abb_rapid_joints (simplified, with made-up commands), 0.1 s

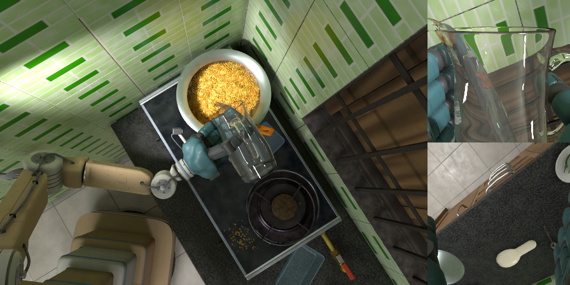R joints 56 16 61 18 -114 -81, 662 -241 270, 0 0 -100, 0 100 0, 156, tips 0 -96 181, 43 93 184, 14 93 184, -14 93 184, -43 93 184. L joints -14 35 101 -67 -45 -97, 489 630 268, 74 67 7, 17 -29 94, 93, tips 0 62 180, 43 -57 183, 14 -57 183, -14 -57 183, -43 -57 183. Torso joints 687. Camera 445 479 1369, -2 10 -100, 99 12 -1
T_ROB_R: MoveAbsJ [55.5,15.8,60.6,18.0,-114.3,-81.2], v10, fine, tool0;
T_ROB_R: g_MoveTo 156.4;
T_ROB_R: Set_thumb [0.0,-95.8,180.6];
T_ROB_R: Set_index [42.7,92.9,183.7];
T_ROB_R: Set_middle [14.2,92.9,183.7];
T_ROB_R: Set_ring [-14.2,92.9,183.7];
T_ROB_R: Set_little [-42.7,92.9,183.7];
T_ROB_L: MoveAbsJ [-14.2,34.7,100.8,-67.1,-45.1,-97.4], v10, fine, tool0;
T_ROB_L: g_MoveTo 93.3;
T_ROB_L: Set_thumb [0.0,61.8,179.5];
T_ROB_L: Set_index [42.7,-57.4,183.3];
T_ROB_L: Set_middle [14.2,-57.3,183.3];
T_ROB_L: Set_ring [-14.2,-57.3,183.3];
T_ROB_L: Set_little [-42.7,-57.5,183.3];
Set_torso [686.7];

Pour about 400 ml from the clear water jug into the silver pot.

T_ROB_R: MoveAbsJ [55.4,15.8,60.6,18.0,-114.3,-81.2], v10, fine, tool0;
T_ROB_L: MoveAbsJ [-14.3,35.2,101.4,-65.6,-45.5,-96.4], v60, fine, tool0;
T_ROB_L: g_MoveTo 78.7;
T_ROB_L: Set_thumb [0.0,38.7,178.6];
T_ROB_L: Set_index [42.7,-42.4,182.3];
T_ROB_L: Set_middle [14.2,-44.0,182.6];
T_ROB_L: Set_ring [-14.2,-42.3,182.3];
T_ROB_L: Set_little [-42.7,-42.5,182.3];
